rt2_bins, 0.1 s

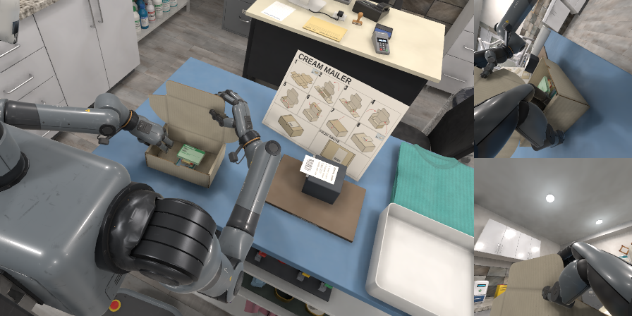R 602 -103 1093, 33 91 -24, 56 1 83, 27, tips 18 24 123, 25 68 125, 6 68 124, -14 68 121. L 530 63 899, 37 -5 -93, -3 100 -7, 35, tips 17 -21 124, 26 -72 125, 6 -72 125, -13 -39 66. Base. Camera -105 -315 1767, 62 10 -78, 31 -94 12

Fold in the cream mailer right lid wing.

0 127 127 129 123 115 132 185 128 128 128 128 128 128 128 128 128 128 128 128 128 128 128 128 128 128 163 128 128 128 128 128 128 128 128 128 128 128 128 128 128 128
